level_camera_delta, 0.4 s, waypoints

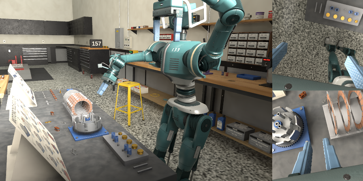R -207 307 1216, -50 81 -31, -46 6 89, 22. L 103 -6 768, 0 100 0, -46 0 89, 110. Base. Camera 1355, 0 23 97, 100 -1 0

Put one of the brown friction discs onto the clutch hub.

R454533527497499518500 L500500500
